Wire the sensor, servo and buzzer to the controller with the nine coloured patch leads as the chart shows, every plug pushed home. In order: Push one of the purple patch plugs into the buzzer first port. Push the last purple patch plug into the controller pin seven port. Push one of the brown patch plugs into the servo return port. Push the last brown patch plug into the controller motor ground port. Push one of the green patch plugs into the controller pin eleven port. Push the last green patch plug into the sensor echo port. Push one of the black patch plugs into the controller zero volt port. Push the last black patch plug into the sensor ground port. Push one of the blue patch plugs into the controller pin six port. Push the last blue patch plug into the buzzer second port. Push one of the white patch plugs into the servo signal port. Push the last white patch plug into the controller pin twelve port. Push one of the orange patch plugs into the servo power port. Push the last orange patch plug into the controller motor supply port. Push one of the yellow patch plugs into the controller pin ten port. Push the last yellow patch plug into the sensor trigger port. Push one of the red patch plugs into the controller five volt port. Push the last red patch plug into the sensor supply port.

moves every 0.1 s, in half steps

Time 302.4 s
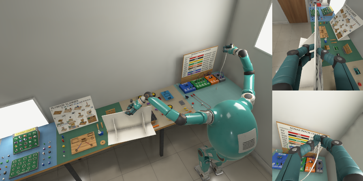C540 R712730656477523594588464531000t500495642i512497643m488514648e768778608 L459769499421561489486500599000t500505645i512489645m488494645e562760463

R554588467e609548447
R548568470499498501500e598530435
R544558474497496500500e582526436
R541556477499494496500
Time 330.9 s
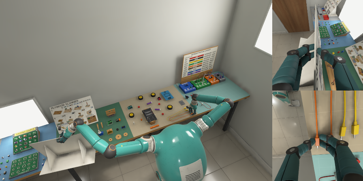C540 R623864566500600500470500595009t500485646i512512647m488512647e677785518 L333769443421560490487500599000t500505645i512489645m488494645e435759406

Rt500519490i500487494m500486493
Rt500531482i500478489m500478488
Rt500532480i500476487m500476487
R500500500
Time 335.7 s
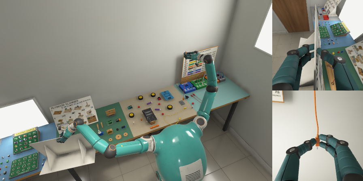C540 R599699596451524584414504449006t500488644i512511646m488510646e645757539 L333769443421560490487500599000t500505645i512489645m488494645e435759406

R531500531
R526500525
R519500518
R512500513
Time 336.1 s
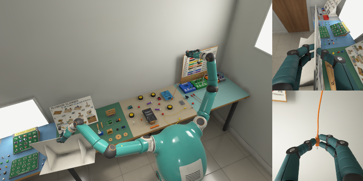C540 R604699601451524584414504449006t500488645i512511646m488510646e645757539 L333769443421560490487500599000t500505645i512489645m488494645e435759406

hold
hold
hold
hold
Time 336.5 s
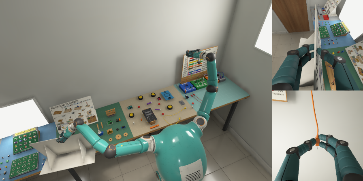C540 R604699601451524584414504449006t500488645i512511646m488510646e645757539 L333769443421560490487500599000t500505645i512489645m488494645e435759406

hold
hold
hold
hold
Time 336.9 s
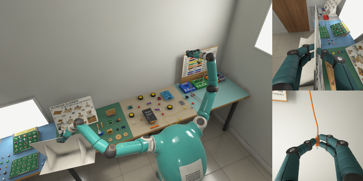C540 R604699601451524584414504449006t500488645i512511646m488510646e645757539 L333769443421560490487500599000t500505645i512489645m488494645e435759406

hold
hold
hold
hold
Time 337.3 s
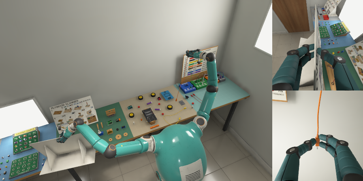C540 R604699601451524584414504449006t500488645i512511646m488510646e645757539 L333769443421560490487500599000t500505645i512489645m488494645e435759406

hold
hold
hold
hold
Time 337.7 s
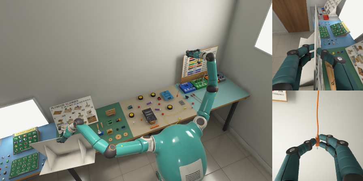C540 R604699601451524584414504449006t500488645i512511646m488510646e645757539 L333769443421560490487500599000t500505645i512489645m488494645e435759406

hold
hold
hold
hold
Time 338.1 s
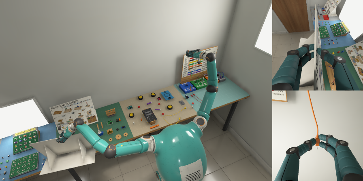C540 R604699601451524584414504449006t500488645i512511646m488510646e645757539 L333769443421560490487500599000t500505645i512489645m488494645e435759406

hold
hold
hold
hold
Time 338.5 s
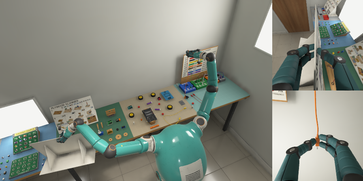C540 R604699601451524584414504449006t500488645i512511646m488510646e645757539 L333769443421560490487500599000t500505645i512489645m488494645e435759406

hold
hold
hold
hold
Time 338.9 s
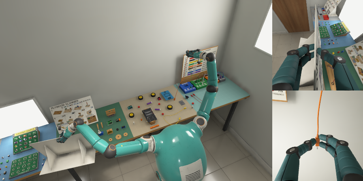C540 R604699601451524584414504449006t500488645i512511646m488510646e645757539 L333769443421560490487500599000t500505645i512489645m488494645e435759406

hold
hold
hold
hold
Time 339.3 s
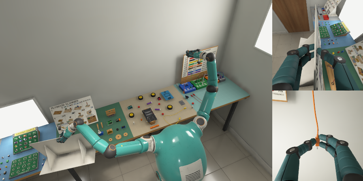C540 R604699601451524584414504449006t500488645i512511646m488510646e645757539 L333769443421560490487500599000t500505645i512489645m488494645e435759406

hold
hold
hold
hold
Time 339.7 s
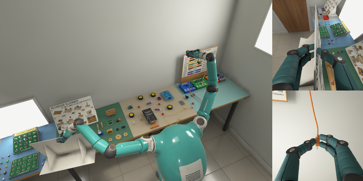C540 R604699601451524584414504449006t500488645i512511646m488510646e645757539 L333769443421560490487500599000t500505645i512489645m488494645e435759406

hold
hold
hold
hold
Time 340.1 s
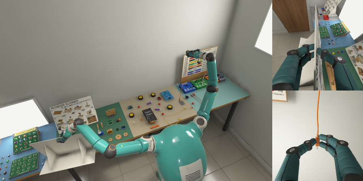C540 R604699601451524584414504449006t500488645i512511646m488510646e645757539 L333769443421560490487500599000t500505645i512489645m488494645e435759406

hold
hold
hold
hold
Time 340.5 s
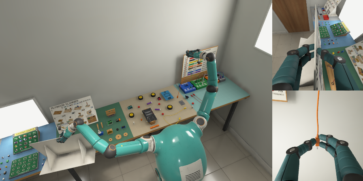C540 R604699601451524584414504449006t500488645i512511646m488510646e645757539 L333769443421560490487500599000t500505645i512489645m488494645e435759406

B500498500
B501495500
B501492500
B502489500
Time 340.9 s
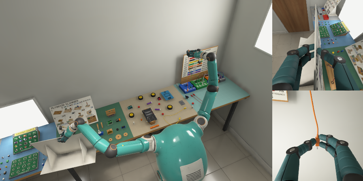C540 R605699602451524584414504449006t500488645i512511646m488510646e647757540 L335769443421561490487500599000t500505645i512489645m488493645e437759407

B502486500
Rt500520490i500480490 B502483500
B503480500
B504477501
